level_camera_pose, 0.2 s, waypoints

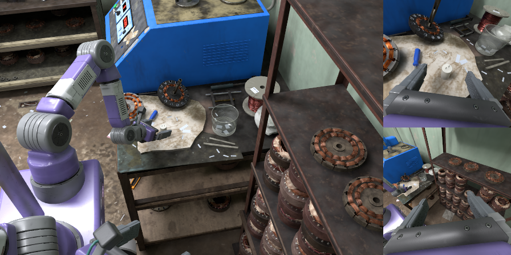R -64 543 252, 56 52 65, 80 -13 -58, 94. L -154 1102 1028, 50 55 67, 80 0 -60, 94. Camera 1182, -1 73 68, 100 2 0
R484636313556552565580487442094 L461775507550555567580500440094

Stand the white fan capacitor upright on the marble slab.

L458770502551555567580500440094
